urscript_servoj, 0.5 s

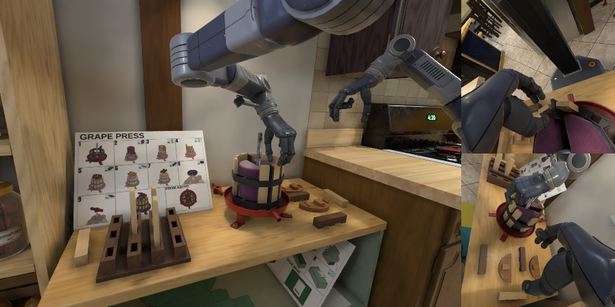R joints 67 56 -56 116 85 -98 -23, 388 -210 343, 0 0 -100, 50 87 0, 69, tips 15 4 124, 24 89 126, 6 88 125, -10 40 66, -21 39 59. L joints 16 78 -93 68 114 -96 -113, 411 42 214, 0 -1 -100, 97 26 0, 28, tips 15 -24 124, 24 -66 125, 7 -67 126, -10 -40 59, -22 -40 54. Torso joints 661. Base. Camera -131 421 383, 90 -38 -23, -38 -92 4
servoj([1.1689, 0.9834, -0.9757, 2.0306, 1.4807, -1.7116, -0.3936]) # right
rq_move(71) # right
set_thumb([0.015, 0.004, 0.124]) # right
set_index([0.024, 0.089, 0.126]) # right
set_middle([0.006, 0.088, 0.125]) # right
set_ring([-0.010, 0.040, 0.066]) # right
set_little([-0.021, 0.039, 0.059]) # right
servoj([0.2769, 1.3583, -1.6315, 1.1858, 1.9917, -1.6764, -1.9679]) # left
rq_move(182) # left
set_thumb([0.015, -0.024, 0.124]) # left
set_index([0.024, -0.066, 0.125]) # left
set_middle([0.007, -0.067, 0.126]) # left
set_ring([-0.010, -0.040, 0.059]) # left
set_little([-0.022, -0.040, 0.054]) # left
set_torso([0.661])
set_base([0.000, 0.000, 0.0000])

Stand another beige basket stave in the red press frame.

servoj([1.1694, 0.9836, -0.9751, 2.0306, 1.4815, -1.7121, -0.3939]) # right
set_middle([0.006, 0.089, 0.125]) # right
set_little([-0.021, 0.039, 0.060]) # right
servoj([0.5967, 1.3725, -1.6136, 1.3486, 2.0072, -1.6447, -1.8346]) # left
rq_move(184) # left
set_thumb([0.015, -0.025, 0.124]) # left
set_index([0.024, -0.067, 0.125]) # left
set_ring([-0.010, -0.041, 0.065]) # left
set_little([-0.021, -0.039, 0.059]) # left
set_base([0.000, 0.000, 0.0004])
